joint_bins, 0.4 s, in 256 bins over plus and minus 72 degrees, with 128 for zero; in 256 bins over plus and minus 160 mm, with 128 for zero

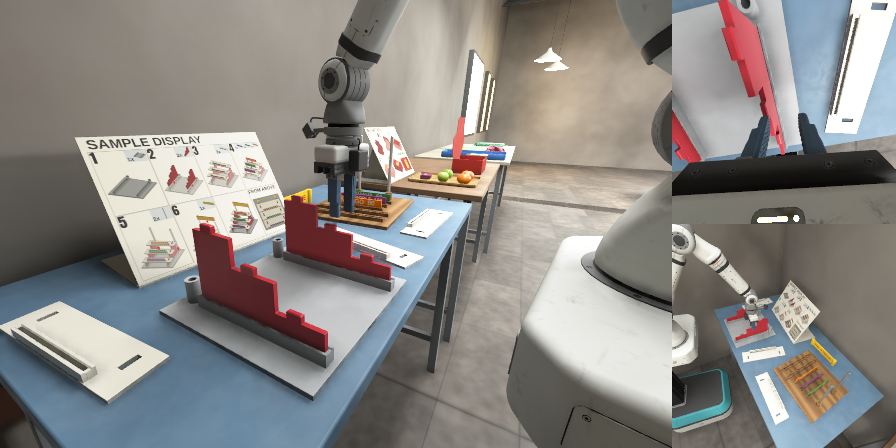R joints -1 27 119 0 34 -4, 513 5 937, 0 0 -100, 7 -100 0, 35. Torso joints 535. Base. Camera 145 442 1100, 62 -71 -32, -75 -66 1

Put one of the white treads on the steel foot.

144 142 123 128 118 123 81 128 128 128 128
